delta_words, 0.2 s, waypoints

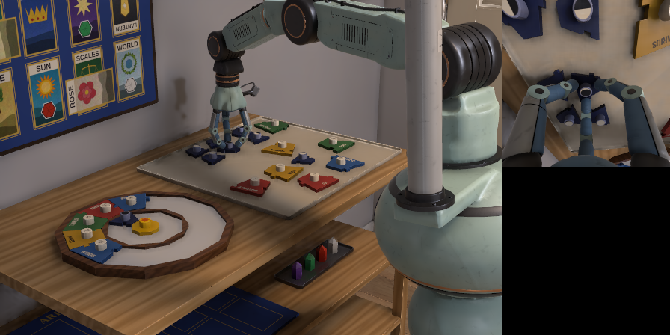R -65 677 1861, 0 100 -1, 19 -1 -98, 30, tips 0 -23 146, 20 12 147, -20 11 146. Base. Camera 707, 0 37 93, 100 1 0

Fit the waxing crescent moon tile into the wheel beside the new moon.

R right 0 tipaway 0t500500500i500500500m500500500 B500500500
